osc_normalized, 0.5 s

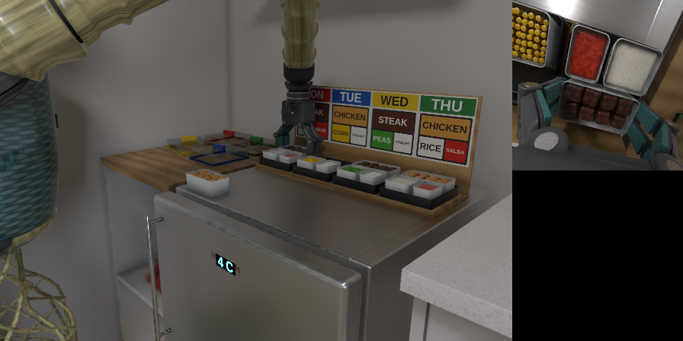R 809 -36 40, 0 0 -100, -15 99 0, 103. Base. Camera 76 -925 315, 53 80 -27, 83 -56 -1

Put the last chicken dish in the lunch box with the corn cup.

[0.001, -0.001, -0.002, 0.000, 0.000, 0.000, -1.00, 0.000, 0.000, 0.000]
